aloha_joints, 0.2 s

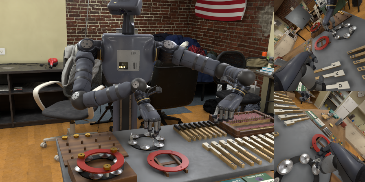R joints 49 6 -60 96 23 -84 40, 526 88 71, 0 0 -100, 90 44 0, 6, tips 15 35 124, 24 56 125, 6 58 125, -10 42 59, -22 40 54. L joints 55 63 -46 79 102 -75 -53, 559 386 131, 0 0 -100, -50 87 0, 31, tips 16 -15 107, 16 -79 108, 6 -44 74, -9 -40 66, -21 -39 59. Torso joints 673. Base. Camera 1655 -98 584, -96 9 -27, 9 100 3
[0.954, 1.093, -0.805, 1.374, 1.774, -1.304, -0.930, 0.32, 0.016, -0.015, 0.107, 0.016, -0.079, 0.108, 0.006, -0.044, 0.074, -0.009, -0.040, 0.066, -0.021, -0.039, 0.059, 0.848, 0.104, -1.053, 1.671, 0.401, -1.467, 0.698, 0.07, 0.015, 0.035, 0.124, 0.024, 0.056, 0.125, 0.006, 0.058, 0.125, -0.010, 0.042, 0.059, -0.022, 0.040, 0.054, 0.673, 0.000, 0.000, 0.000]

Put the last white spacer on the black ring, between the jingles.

[0.954, 1.093, -0.804, 1.374, 1.775, -1.304, -0.931, 0.32, 0.016, -0.015, 0.107, 0.015, -0.079, 0.108, 0.006, -0.043, 0.073, -0.009, -0.040, 0.066, -0.021, -0.039, 0.060, 0.847, 0.084, -1.057, 1.651, 0.374, -1.477, 0.729, 0.00, 0.015, 0.039, 0.123, 0.023, 0.053, 0.124, 0.006, 0.056, 0.124, -0.011, 0.042, 0.060, -0.021, 0.040, 0.054, 0.673, 0.000, 0.000, 0.000]
